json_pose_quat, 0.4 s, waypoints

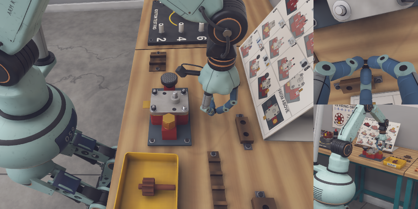R 513 -3 874, 1 1 -100, 57 82 1, 8, tips 0 -12 146, 11 6 146, -11 6 146. Base. Camera 467 -460 1359, -16 67 -72, 98 17 -7
{"arm": {"position": [0.513, -0.003, 0.874], "rotation": [0.002, 0.299, 0.954, 0.004], "gripper": 0.008, "thumb": [0.000, -0.012, 0.146], "index": [0.011, 0.006, 0.146], "middle": [-0.011, 0.006, 0.146]}, "base": [0.000, 0.000, 0.000]}

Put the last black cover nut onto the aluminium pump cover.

{"arm": {"position": [0.462, -0.014, 0.928], "rotation": [0.004, -0.006, 1.000, 0.005], "gripper": 0.000, "thumb": [0.000, -0.005, 0.142], "index": [0.002, 0.001, 0.141], "middle": [-0.001, 0.001, 0.141]}}
